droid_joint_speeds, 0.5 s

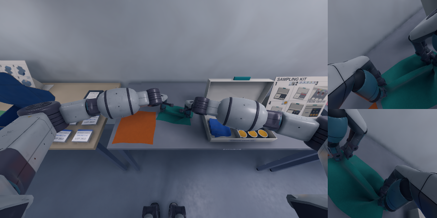R joints 69 52 -84 116 27 -68 75, 623 -172 25, -1 -1 -100, 100 -1 -1, 0, tips 21 47 154, 30 64 155, 5 62 154. L joints 74 36 -85 108 31 -69 67, 657 7 49, 0 0 -100, -98 22 0, 0, tips 22 -47 154, 30 -64 155, 6 -61 154. Torso joints 546. Base. Head 0 50. Camera 136 0 670, 64 0 -77, 0 -100 0

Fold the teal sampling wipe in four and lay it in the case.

[0.04, 0.02, 0.04, 0.05, 0.07, -0.05, -0.03, 1.00, 0.000, 0.000, 0.000, 0.000, 0.000, 0.000, 0.000, 0.000, 0.000, 0.00, 0.00, 0.00, 0.00, 0.00, 0.00, 0.00, 1.00, 0.000, 0.000, 0.000, 0.000, 0.000, 0.000, 0.000, 0.000, 0.000, 0.000, 0.000, 0.000, 0.000, 0.00, 0.00]
